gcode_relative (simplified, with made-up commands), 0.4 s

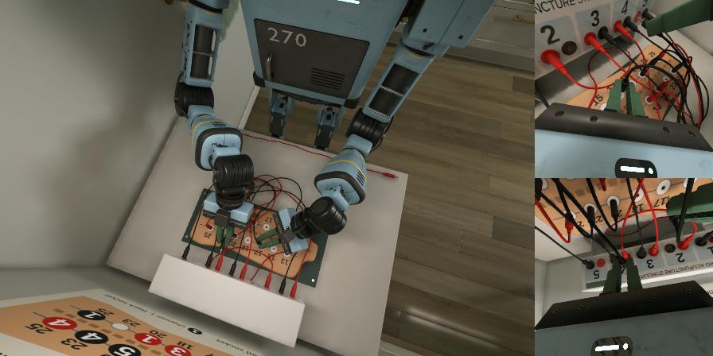R 559 -74 151, 68 0 -73, 0 100 0, 11. L 531 18 95, 48 -67 -56, -81 -58 0, 11. Base. Camera 580 85 836, -30 -14 -94, -31 95 -5

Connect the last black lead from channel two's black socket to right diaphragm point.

T1 G91 G1 X0.0 Y0.0 Z0.0 A0.0 B0.0 C0.0 S0.0
T2 G91 G1 X0.1 Y-1.0 Z-9.5 A0.0 B0.0 C0.0 S0.0
